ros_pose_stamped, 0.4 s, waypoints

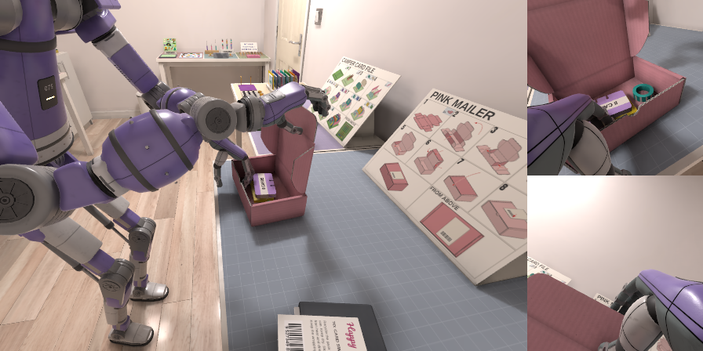R 650 -65 1019, 66 41 -63, 60 21 77, 45, tips 15 16 124, 21 76 125, 4 77 126, -13 77 121. L 469 -25 806, -5 -34 -94, -99 -10 9, 53, tips 15 -13 124, 21 -81 126, 4 -81 125, -13 -83 121. Base. Camera 551 -580 1214, 1 83 -56, 100 1 3
right_pose: {position: {x: 0.6500, y: -0.0649, z: 1.0188}, orientation: {x: 0.493, y: 0.755, z: 0.391, w: 0.184}}
right_gripper: {position: 0.0454}
right_thumb: {thumb_x: 0.0152, thumb_y: 0.0164, thumb_z: 0.1243}
right_index: {index_x: 0.0207, index_y: 0.0765, index_z: 0.1254}
right_middle: {middle_x: 0.0042, middle_y: 0.0772, middle_z: 0.1255}
right_ring: {ring_x: -0.0125, ring_y: 0.0775, ring_z: 0.1212}
left_pose: {position: {x: 0.4691, y: -0.0247, z: 0.8061}, orientation: {x: 0.737, y: -0.653, z: 0.096, w: 0.148}}
left_gripper: {position: 0.0533}
left_thumb: {thumb_x: 0.0146, thumb_y: -0.0130, thumb_z: 0.1244}
left_index: {index_x: 0.0213, index_y: -0.0810, index_z: 0.1256}
left_middle: {middle_x: 0.0036, middle_y: -0.0815, middle_z: 0.1250}
left_ring: {ring_x: -0.0127, ring_y: -0.0826, ring_z: 0.1210}
base: {forward: 0.0000, left: 0.0000, turn_left: 0.000}

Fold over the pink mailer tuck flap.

right_pose: {position: {x: 0.6403, y: -0.0677, z: 1.0164}, orientation: {x: 0.489, y: 0.748, z: 0.405, w: 0.190}}
right_gripper: {position: 0.0314}
right_thumb: {thumb_x: 0.0153, thumb_y: 0.0231, thumb_z: 0.1243}
right_index: {index_x: 0.0207, index_y: 0.0683, index_z: 0.1254}
right_middle: {middle_x: 0.0042, middle_y: 0.0691, middle_z: 0.1255}
right_ring: {ring_x: -0.0125, ring_y: 0.0704, ring_z: 0.1212}
left_pose: {position: {x: 0.4661, y: -0.0244, z: 0.7944}, orientation: {x: 0.736, y: -0.651, z: 0.088, w: 0.164}}
left_gripper: {position: 0.0534}
left_thumb: {thumb_x: 0.0147, thumb_y: -0.0135, thumb_z: 0.1244}
left_index: {index_x: 0.0208, index_y: -0.0802, index_z: 0.1251}
left_middle: {middle_x: 0.0036, middle_y: -0.0814, middle_z: 0.1250}
left_ring: {ring_x: -0.0157, ring_y: -0.0917, ring_z: 0.1230}
base: {forward: -0.0001, left: 0.0000, turn_left: 0.000}
